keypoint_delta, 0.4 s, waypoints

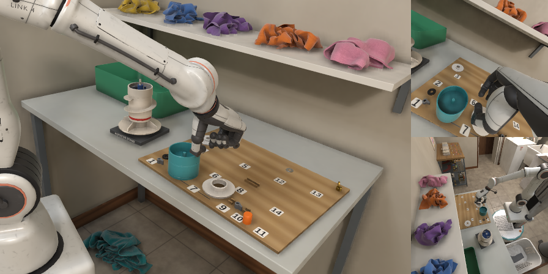R 44 465 851, -10 98 17, 69 -5 73, 8, tips 24 46 155, 25 88 157, 9 62 105, -14 57 94, -31 55 84. Base. Camera 572, 4 44 90, 100 -8 0

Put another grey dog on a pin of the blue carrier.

R567558386521500512526500488t500500500i500500500m500500500l500500500 B500500500
